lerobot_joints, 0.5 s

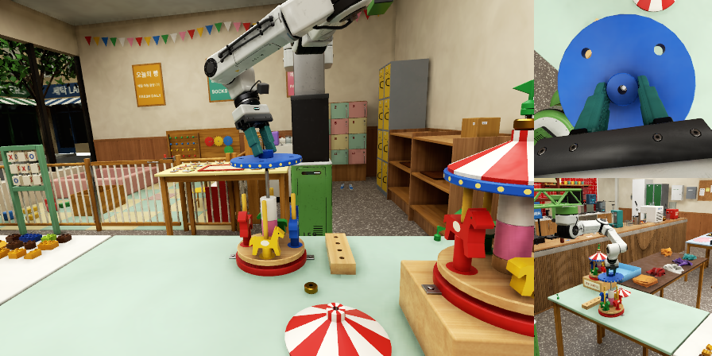R joints -15 89 114 129 -69 -96 11, 589 -130 307, 25 32 -91, 78 -62 0, 39. Torso joints 607. Base. Camera 1336 -18 382, -97 -14 -20, -13 99 -5
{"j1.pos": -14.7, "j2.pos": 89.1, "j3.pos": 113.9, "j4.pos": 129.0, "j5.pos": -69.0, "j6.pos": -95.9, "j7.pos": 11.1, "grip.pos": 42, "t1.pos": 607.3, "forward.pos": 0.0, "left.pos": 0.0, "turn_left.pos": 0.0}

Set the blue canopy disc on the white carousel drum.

{"j1.pos": -14.5, "j2.pos": 87.9, "j3.pos": 115.4, "j4.pos": 128.1, "j5.pos": -67.3, "j6.pos": -95.4, "j7.pos": 11.0, "grip.pos": 0, "t1.pos": 607.4, "forward.pos": 0.2, "left.pos": 0.0, "turn_left.pos": 0.0}
